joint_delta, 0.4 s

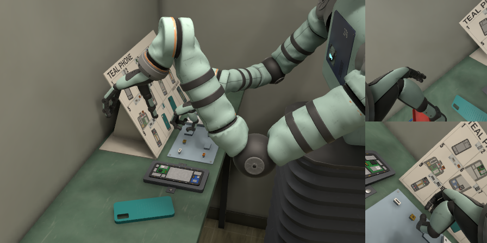R joints 26 26 -42 106 37 -104 93, 453 -130 49, -1 0 -100, 99 -16 -1, 6, tips 15 26 90, 15 52 91, 5 37 63. L joints 47 7 4 105 61 -146 67, 535 186 285, 0 0 -100, -100 0 0, 81, tips 13 10 103, 18 -89 104, 3 -90 105. Torso joints 356. Base. Camera 346 899 695, 9 -86 -51, -99 -11 1

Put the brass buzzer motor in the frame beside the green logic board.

R499502500499497503499501t500500500i500500500m500500500 L500500500500500501500500 B500500500
